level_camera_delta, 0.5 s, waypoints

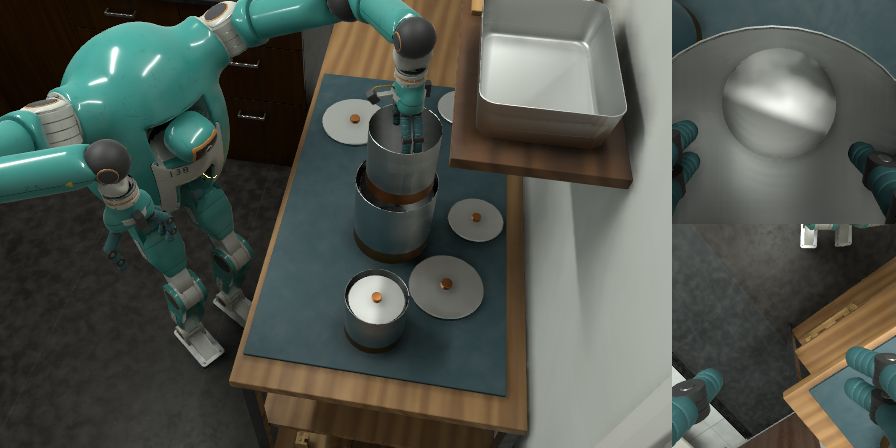R -365 939 668, 0 100 0, 69 0 73, 82, tips 0 -50 146, 12 49 147, -12 49 147. L 138 870 901, 0 100 1, -17 -1 99, 103, tips 0 54 150, 12 -66 148, -12 -66 148. Base. Camera 2051, 0 79 61, 100 0 0

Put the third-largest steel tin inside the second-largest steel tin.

R500500500500500500501t500499500i500500500m500500500 L500525501500500500523t500546478i500457473m500458474
